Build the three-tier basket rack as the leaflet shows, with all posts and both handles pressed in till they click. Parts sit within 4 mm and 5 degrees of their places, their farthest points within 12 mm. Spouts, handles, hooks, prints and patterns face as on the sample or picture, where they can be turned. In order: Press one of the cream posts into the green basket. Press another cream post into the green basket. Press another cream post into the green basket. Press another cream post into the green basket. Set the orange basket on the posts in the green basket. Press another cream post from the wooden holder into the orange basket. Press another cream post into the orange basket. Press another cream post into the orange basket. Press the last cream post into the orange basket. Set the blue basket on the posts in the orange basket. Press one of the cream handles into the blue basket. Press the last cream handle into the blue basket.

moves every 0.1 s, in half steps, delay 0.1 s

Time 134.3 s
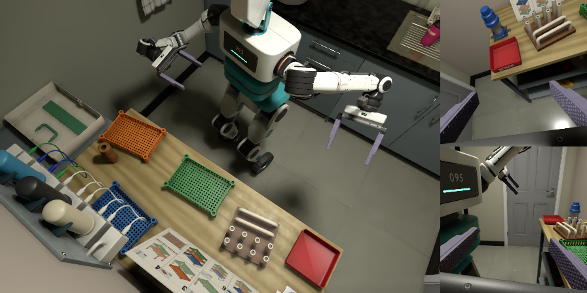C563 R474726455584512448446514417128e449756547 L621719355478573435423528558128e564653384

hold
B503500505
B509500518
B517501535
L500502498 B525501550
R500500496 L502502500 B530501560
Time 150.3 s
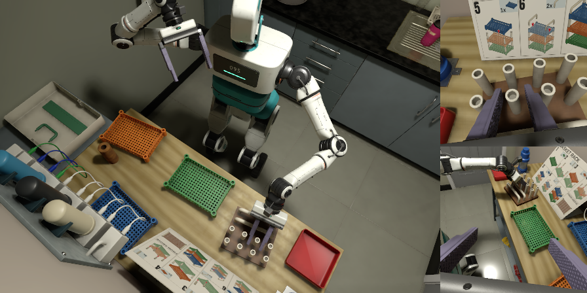C563 R480687422534571438412500452128e403690476 L539777283469571436410500544040e618736373

L500506498
hold
hold
L500500500502500500460
hold
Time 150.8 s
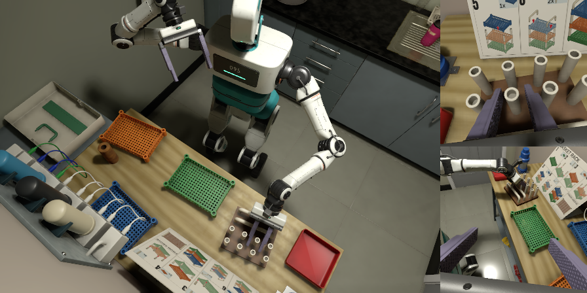C563 R480687422534571438412500452128e403690476 L539779283469571436410500544040e618737373

hold
hold
hold
hold
L500496500
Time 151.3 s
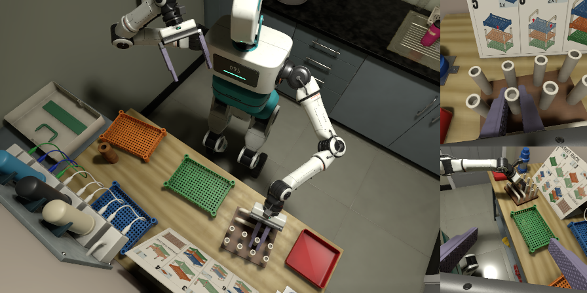C563 R480687422534571438412500452128e403690476 L539779283469571437410500544019e618737373

L500482500
L500468500
L496456500
L492448502
L484432506
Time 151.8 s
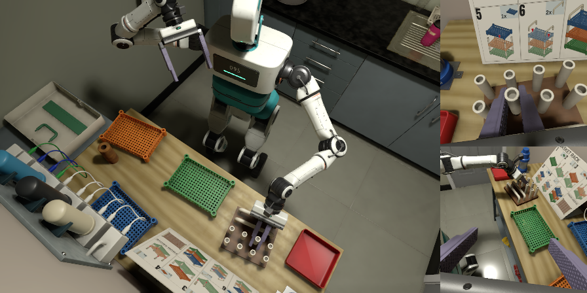C563 R480687422534571438412500452128e403690476 L538771283469571437410500544019e618735372

L476420510500502500500
L460420518
L446432526500504500500
L430458536500506500500
L418482542500506500500
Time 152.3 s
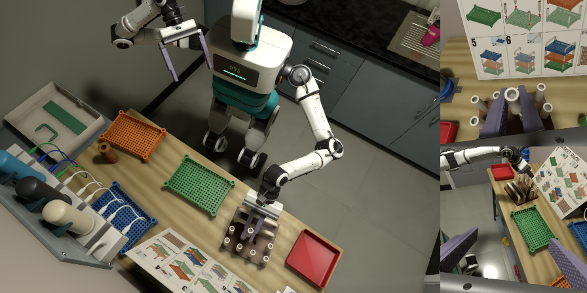C563 R480687422534571438412500452128e403690476 L528751288468571437411500546019e611730366

L412498546500508500500
L412508548500508500500
L416520550500510500500
L422530548500510500500
L434538542500506502500
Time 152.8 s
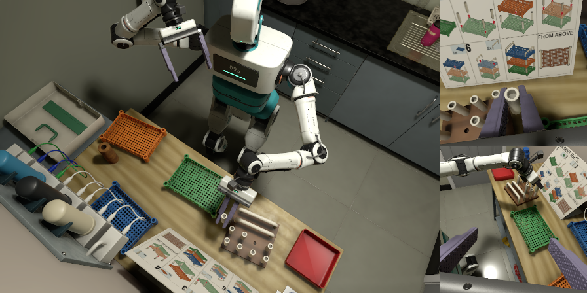C563 R480687422534571438412500452128e403690476 L504753301463571440415500553019e596732363

L446540534500504502500
L466536522
L484530512
L494516504
hold
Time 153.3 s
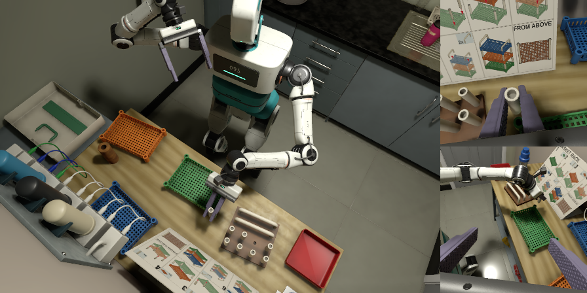C563 R480687422534571438412500452128e403690476 L493763307461571441416500555019e589738365

hold
hold
L508506510
L516514522498500498500
L514520520
L506522510500500500500
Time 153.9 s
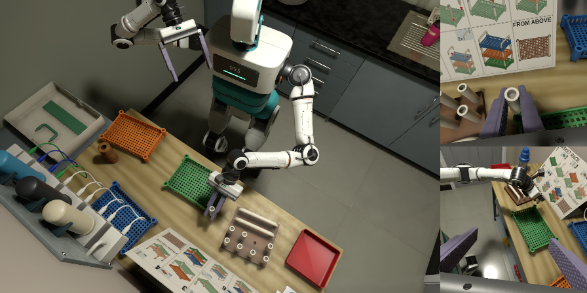C563 R480687422534571438412500452128e403690476 L495764310462571441416500555019e591739365

L502522504
L502522502
L500518500
L500518500
L502516498
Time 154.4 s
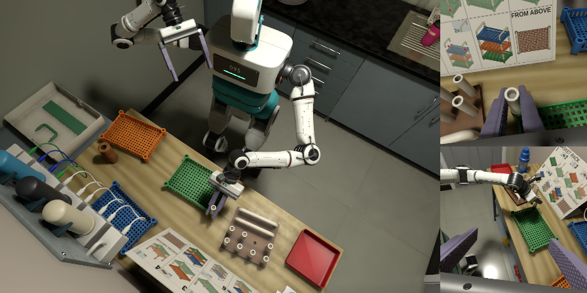C563 R480687422534571438412500452128e403690476 L496769311461570440416500555019e593741367

hold
R500500498
hold
L500512498
L500524498502500498500
L500536500504500496500
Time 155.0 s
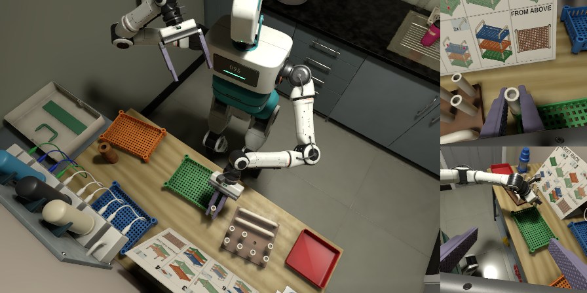C563 R480687422534571438412500452128e403690476 L496770311461570441416500555019e593742367

L502544500
L502552500506500496500
hold
hold
L502542502
